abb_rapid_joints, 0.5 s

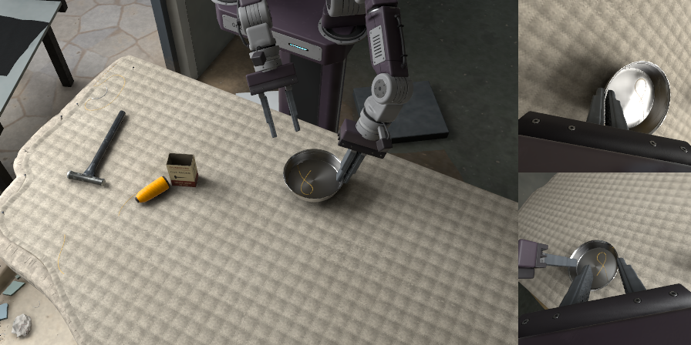R joints -40 38 74 14 25 -7, 535 250 235, 46 52 -72, 63 -76 -15, 44. L joints 35 40 80 26 52 -27, 524 403 132, 33 -20 -92, 34 -89 31, 5. Torso joints 743. Camera 1290 648 1229, -50 -32 -81, -49 87 -4
T_ROB_R: MoveAbsJ [-40.2,37.8,74.0,14.4,24.6,-7.1], vmax, fine, tool0;
T_ROB_R: g_MoveTo 43.8;
T_ROB_L: MoveAbsJ [35.0,40.5,80.2,26.5,51.8,-27.4], vmax, fine, tool0;
T_ROB_L: g_MoveTo 5.2;
Set_torso [742.7];

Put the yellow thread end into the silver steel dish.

T_ROB_R: MoveAbsJ [-40.2,37.6,74.3,14.5,24.4,-7.2], vmax, fine, tool0;
T_ROB_L: MoveAbsJ [37.8,48.1,64.8,21.7,53.1,-7.2], vmax, fine, tool0;
T_ROB_L: g_MoveTo 5.0;
